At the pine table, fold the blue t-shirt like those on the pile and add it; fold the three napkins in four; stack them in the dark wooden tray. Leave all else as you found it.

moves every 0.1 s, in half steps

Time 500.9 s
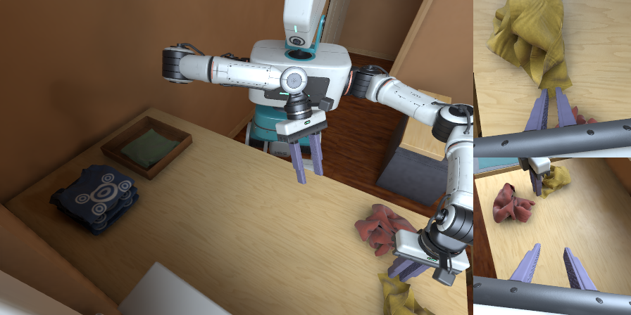C545 R552628359525586457413500450050e463569407 L608670309500600499406500535016e642594376

L502506501503500499492
L502506501503500499492
L502506501500498500494
hold
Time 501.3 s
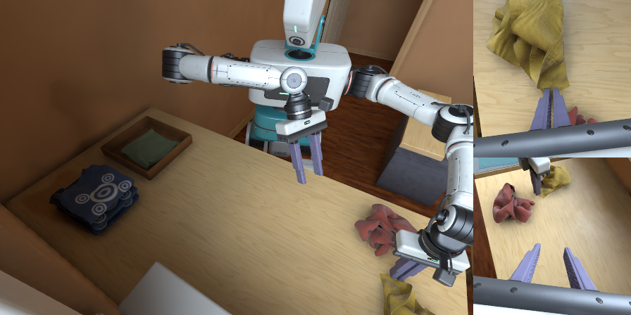C545 R552628359525586457413500450050e463569407 L608670309499600500406499535007e642594376

L502506501501500498500
hold
hold
hold
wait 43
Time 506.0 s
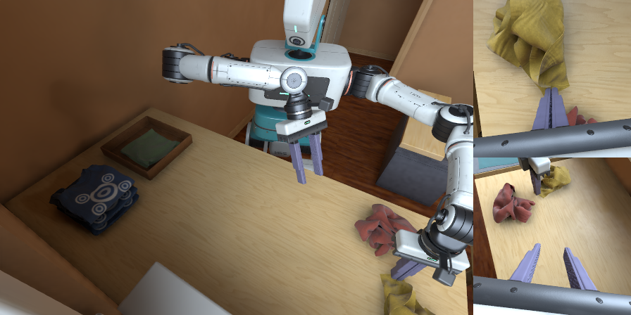C545 R552628359525586457413500450050e463569407 L608670309500600500406500535002e642594376

L498496499500500500500
L497482496497498501500
L492460494494498503500
L487442491491498504500
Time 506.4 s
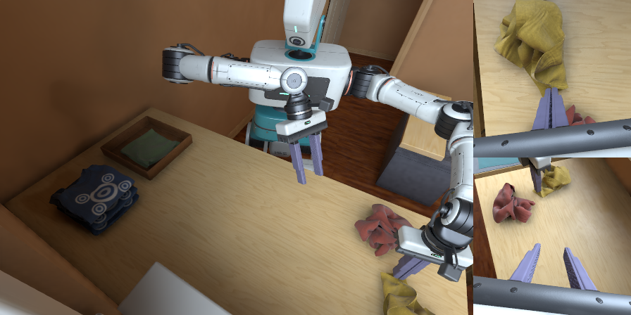C545 R552628359525587457413500450050e463569407 L607666308499600497406500534002e643592376

L483434489489496503500
L482436491489496503500
L481438490489496503500
L479440489488496505500
